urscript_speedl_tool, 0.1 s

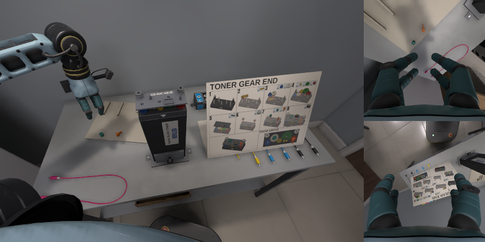R 319 98 162, 0 100 0, -97 0 25, 112, tips 19 -66 131, 19 66 131, -19 66 131, -19 -66 131. L -302 396 349, -12 99 -12, 64 -1 -77, 25, tips 18 21 131, 19 -21 131, -19 -21 131, -19 21 131. Base. Camera 594, 0 79 61, 100 0 0

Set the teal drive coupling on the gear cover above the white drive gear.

speedl(in_tool([0.000, 0.000, 0.000, 0.00, 0.00, 0.00]), a=5) # right
rq_move(0) # right
set_thumb([0.000, 0.000, 0.000]) # right
set_index([0.000, 0.000, 0.000]) # right
set_middle([0.000, 0.000, 0.000]) # right
set_ring([0.000, 0.000, 0.000]) # right
speedl(in_tool([-0.042, -0.101, 0.275, -0.01, 0.07, 0.04]), a=5) # left
rq_move(198) # left
set_thumb([0.000, 0.000, 0.000]) # left
set_index([0.000, 0.000, 0.000]) # left
set_middle([0.000, 0.000, 0.000]) # left
set_ring([0.000, 0.000, 0.000]) # left
set_base([0.000, 0.000, 0.00])
